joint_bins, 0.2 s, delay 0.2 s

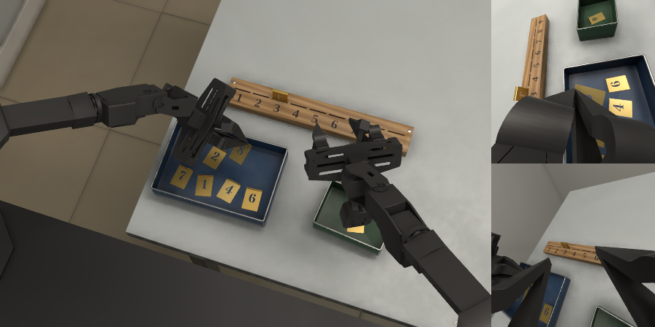R joints 46 5 117 -78 8 -86, 436 -125 183, 67 50 -55, 50 -85 -16, 55. L joints 46 24 96 36 30 87, 400 33 103, 18 -60 -78, -89 24 -39, 0. Camera -56 -220 1297, 32 18 -93, 33 -94 -7

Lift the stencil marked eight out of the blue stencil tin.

121 129 129 132 96 112 224 122 128 128 164 142 75 0
